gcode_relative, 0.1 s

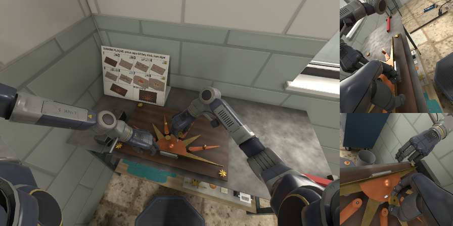R 436 -49 86, 0 3 -100, -36 93 3, 16, tips 15 30 124, 24 62 126, 6 60 125, -10 43 56, -22 42 50. L 342 102 94, -1 -4 -100, 1 100 -4, 32, tips 15 -23 124, 24 -70 126, 6 -71 125, -10 -40 66, -22 -39 60. Base. Head 0 53. Camera 108 1 683, 60 0 -80, 0 -100 0

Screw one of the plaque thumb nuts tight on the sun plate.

T1 G91 G1 X-4.3 Y3.5 Z-0.4 A-0.1 B0.2 C2.5 S1.2
T2 G91 G1 X0.0 Y0.0 Z0.0 A0.0 B0.0 C0.0 S32.2
